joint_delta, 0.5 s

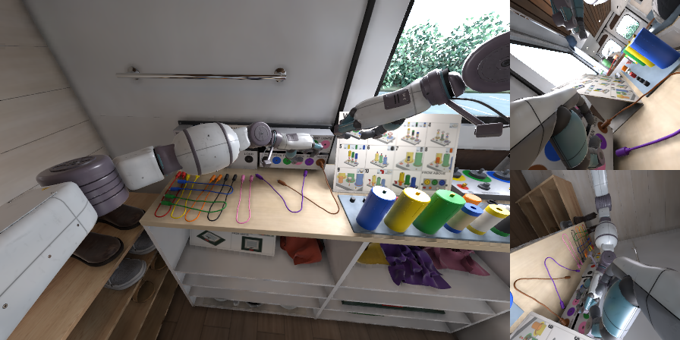R joints 148 75 -97 120 102 -49 -54, 708 -279 253, 64 -6 -77, 8 100 -1, 14, tips 24 34 133, 26 82 135, 9 54 93. L joints 115 22 -83 83 109 -25 -54, 856 -213 91, 38 -48 -79, 4 86 -50, 14, tips 24 -34 133, 26 -82 135, 9 -54 93. Torso joints 288. Base. Head 0 35. Camera 263 0 454, 81 0 -58, 0 -100 0

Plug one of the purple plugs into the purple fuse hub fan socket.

R499500499501499501500501t500500500i500500500m500500501 L570467416480441435532501t500500500i500500500m500499500 T501 B500500500
